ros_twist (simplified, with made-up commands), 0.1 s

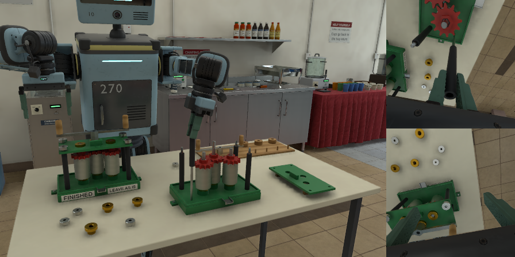R 442 -303 327, 0 1 -100, -1 -100 -1, 110. L 617 106 264, 0 -26 -97, 100 -1 0, 17. Base. Camera 1473 -272 540, -88 39 -27, 40 91 1

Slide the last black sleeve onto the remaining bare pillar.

right_twist: {linear: {x: 0.000, y: 0.000, z: 0.000}, angular: {x: 0.00, y: 0.00, z: 0.00}}
right_gripper: {position: 0.110}
left_twist: {linear: {x: -0.002, y: 0.000, z: -0.187}, angular: {x: 0.00, y: 0.00, z: 0.00}}
left_gripper: {position: 0.000}
cmd_vel: {linear: {x: 0.000, y: 0.000}, angular: {z: 0.00}}
